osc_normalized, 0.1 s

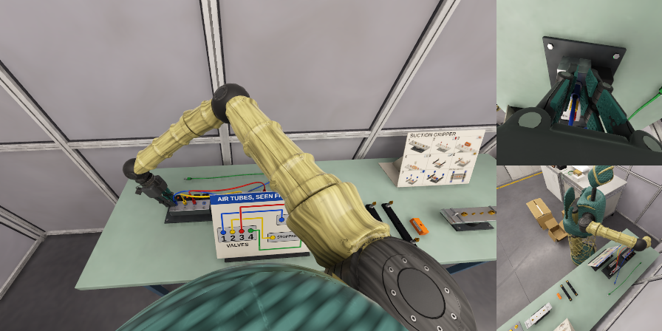R 735 32 76, -20 -26 -94, 81 -59 -1, 16. Base. Head -30 46. Camera 120 -40 837, 60 -35 -72, -50 -87 0

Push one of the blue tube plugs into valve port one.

[0.000, 0.000, 0.003, 0.000, 0.000, 0.000, 1.00, 0.000, 0.000, 0.000, 0.000, 0.000]
